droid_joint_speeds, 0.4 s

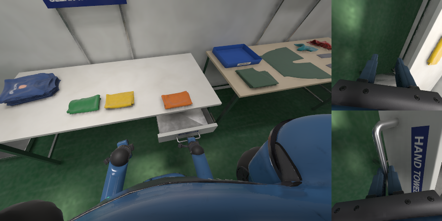R joints 7 -26 104 -3 -39 87, 388 -261 722, 61 -11 -79, 79 0 61, 12. L joints -21 -25 136 -15 -83 -62, 376 166 889, 52 8 -85, 84 13 53, 40. Torso joints 681. Base. Head -12 55. Camera 101 -14 1596, 56 -12 -82, -21 -98 0

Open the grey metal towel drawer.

[-0.11, -0.16, 0.14, -0.26, -0.15, 0.27, 1.00, 0.00, 0.00, 0.00, 0.00, 0.00, 0.00, 0.57, 0.000, 0.000, 0.000, 0.000, 0.00, 0.00]
